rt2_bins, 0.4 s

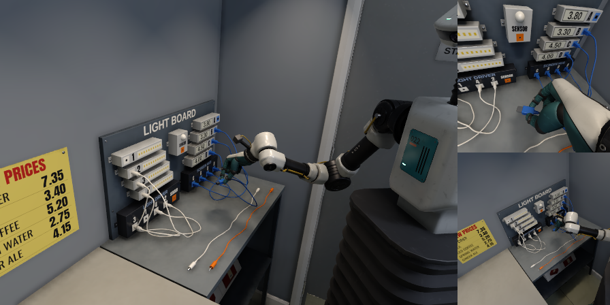R 465 -430 173, 44 17 -88, 28 -96 -4, 2, tips 15 35 124, 17 59 125, 7 45 62, -10 43 56, -22 42 51. Base. Camera 631 581 701, -16 -91 -38, -99 15 6

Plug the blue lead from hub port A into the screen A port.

0 101 63 157 116 131 64 255 128 128 128 128 128 128 128 128 128 128 128 128 128 128 128 128 128 128
